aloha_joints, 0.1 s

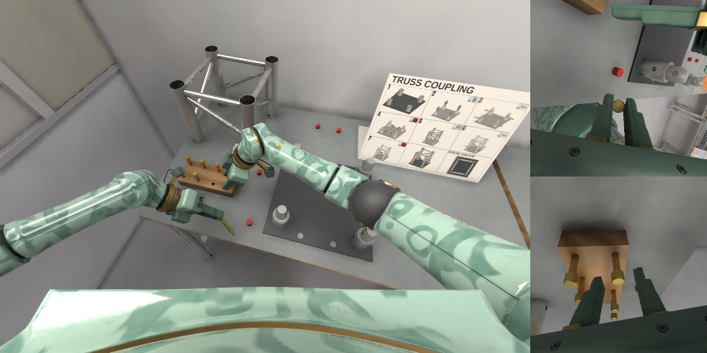R joints 51 -1 -64 65 -145 78 120, 462 123 83, 1 50 -87, -100 0 -1, 38. L joints 27 54 -55 112 102 -59 39, 339 136 96, -1 -71 -71, -15 -70 70, 15. Torso joints 391. Base. Head 0 57. Camera 118 0 635, 54 0 -84, 0 -100 0
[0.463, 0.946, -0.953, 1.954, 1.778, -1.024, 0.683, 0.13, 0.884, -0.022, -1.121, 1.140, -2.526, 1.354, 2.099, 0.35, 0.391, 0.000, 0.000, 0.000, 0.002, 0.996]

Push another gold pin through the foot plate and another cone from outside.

[0.463, 0.946, -0.953, 1.954, 1.779, -1.024, 0.682, 0.00, 0.884, -0.023, -1.121, 1.140, -2.527, 1.354, 2.100, 0.35, 0.391, 0.000, 0.000, 0.001, 0.002, 0.995]
